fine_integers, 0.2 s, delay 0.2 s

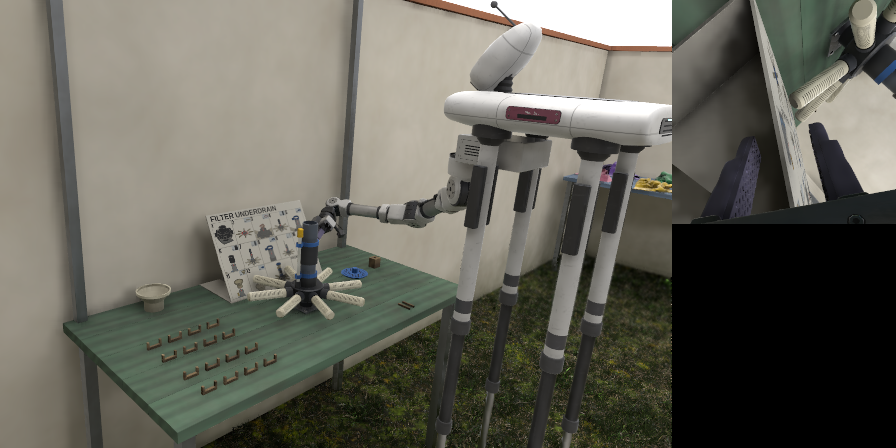R 809 109 114, -27 84 -46, -86 0 51, 40. Base. Camera -531 1436 744, 65 -71 -28, -72 -69 6
80908,10862,11386,-14511,19572,14002,3975,0,0,0

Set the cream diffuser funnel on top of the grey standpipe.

82003,7508,14846,-15388,20703,12165,3975,-14,8,0
